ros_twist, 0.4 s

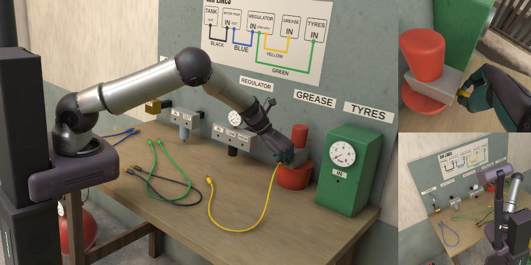R 679 -263 116, 36 5 -93, 14 -99 0, 2, tips 15 36 124, 16 60 126, 6 45 63, -10 43 56, -22 42 51. Base. Camera -359 -1001 684, 61 70 -36, 77 -64 6

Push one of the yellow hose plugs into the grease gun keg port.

twist: {linear: {x: 0.000, y: 0.000, z: 0.000}, angular: {x: 0.00, y: 0.00, z: 0.00}}
gripper: {position: 0.000}
thumb: {thumb_x: 0.000, thumb_y: 0.000, thumb_z: 0.000}
index: {index_x: 0.000, index_y: 0.000, index_z: 0.000}
middle: {middle_x: 0.000, middle_y: 0.000, middle_z: 0.000}
ring: {ring_x: 0.000, ring_y: 0.000, ring_z: 0.000}
little: {little_x: 0.000, little_y: 0.000, little_z: 0.000}
cmd_vel: {linear: {x: 0.000, y: 0.000}, angular: {z: 0.000}}
